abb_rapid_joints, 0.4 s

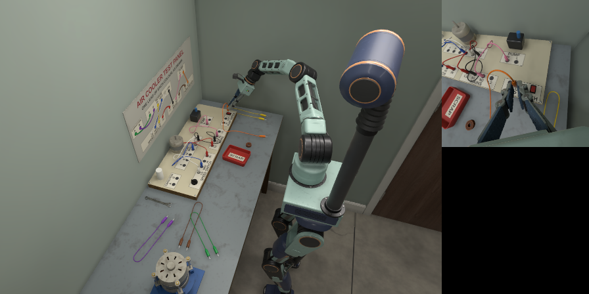R joints 75 71 38 58 -2 56 -87, 512 -480 130, 49 27 -83, 47 -88 -1, 11. Torso joints 428. Base. Camera 90 861 1245, 24 -65 -72, -95 -32 -2
MoveAbsJ [75.3,70.7,38.2,57.6,-2.0,56.2,-87.5], vmax, fine, tool0;
g_MoveTo 10.8;
Set_torso [428.3];
Set_base [0.0,0.0,0.0];

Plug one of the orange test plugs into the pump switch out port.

MoveAbsJ [75.7,75.6,38.8,57.2,-0.9,50.9,-89.2], vmax, fine, tool0;
g_MoveTo 0.0;
Set_base [0.0,0.1,0.0];
